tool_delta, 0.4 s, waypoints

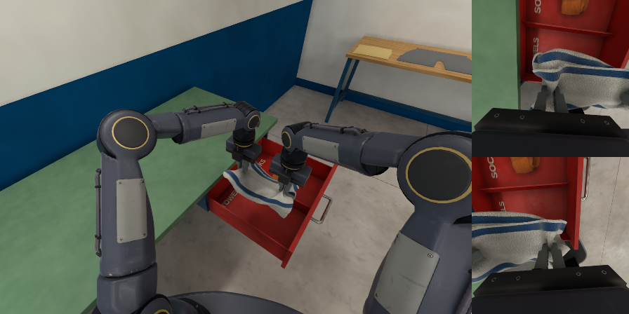R 159 557 404, 0 100 0, 82 0 -57, 8. L 24 557 496, -1 100 0, 83 1 -56, 13. Base. Camera 1501, 0 71 70, 100 0 0

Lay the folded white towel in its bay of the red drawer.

R501499500500500500498 L501499500500500501494 B498497483
